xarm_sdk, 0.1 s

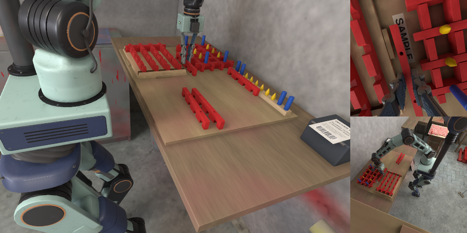R 485 331 910, 1 -1 -100, 100 1 1, 13. Base. Camera 64 -506 1273, 35 73 -59, 93 -36 10
arm.set_servo_cartesian([484.7, 330.6, 910.3, 179.5, 0.6, 90.7])
arm.set_gripper_position(80)
base.move(0.0, 0.0, 0.0)

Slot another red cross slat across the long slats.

arm.set_servo_cartesian([484.7, 330.6, 917.3, 179.5, 0.6, 90.7])
arm.set_gripper_position(2)
